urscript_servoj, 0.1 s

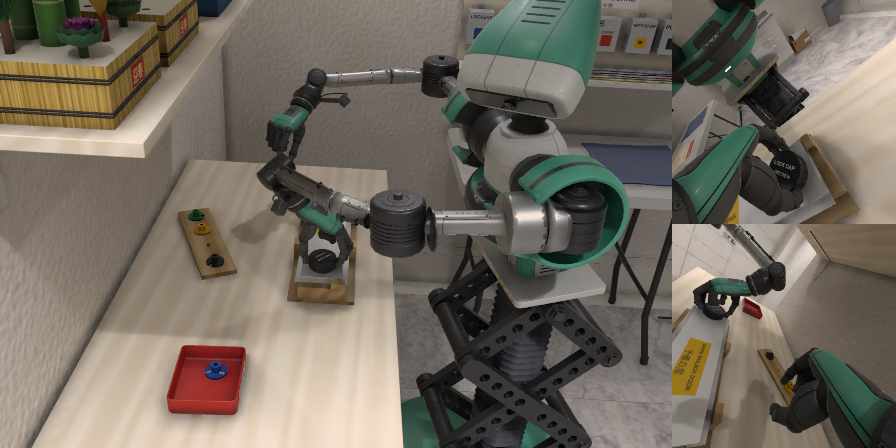R joints 76 93 -70 99 138 -53 -63, 481 -379 166, 19 24 -95, 60 74 31, 17, tips 15 24 124, 15 70 125, 6 43 74, -10 40 66, -21 39 60. L joints 94 -3 -94 57 117 -108 -127, 426 -61 79, 1 0 -100, 98 -20 1, 54, tips 16 -11 124, 23 -80 125, 6 -81 125, -10 -43 55, -22 -42 50. Torso joints 230. Base. Camera 613 1098 864, -15 -85 -51, -99 15 4
servoj([1.3233, 1.6316, -1.2213, 1.7237, 2.4023, -0.9318, -1.0967]) # right
rq_move(209) # right
set_thumb([0.015, 0.024, 0.124]) # right
set_index([0.015, 0.070, 0.125]) # right
set_middle([0.006, 0.043, 0.074]) # right
set_ring([-0.010, 0.040, 0.066]) # right
set_little([-0.021, 0.039, 0.060]) # right
servoj([1.6426, -0.0572, -1.6359, 1.0022, 2.0425, -1.8895, -2.2193]) # left
rq_move(110) # left
set_thumb([0.016, -0.011, 0.124]) # left
set_index([0.023, -0.080, 0.125]) # left
set_middle([0.006, -0.081, 0.125]) # left
set_ring([-0.010, -0.043, 0.055]) # left
set_little([-0.022, -0.042, 0.050]) # left
set_torso([0.230])
set_base([0.000, 0.000, 0.0000])

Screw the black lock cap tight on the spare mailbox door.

servoj([1.3198, 1.6300, -1.2250, 1.7237, 2.4025, -0.9275, -1.0998]) # right
set_middle([0.006, 0.044, 0.074]) # right
servoj([1.6279, 0.0195, -1.6216, 1.0634, 2.1003, -1.7775, -2.0184]) # left
rq_move(90) # left
set_thumb([0.015, -0.005, 0.124]) # left
set_index([0.023, -0.086, 0.125]) # left
set_middle([0.006, -0.087, 0.125]) # left
set_ring([-0.010, -0.042, 0.057]) # left
set_little([-0.022, -0.041, 0.052]) # left
set_torso([0.232])
set_base([0.000, 0.000, 0.0003])
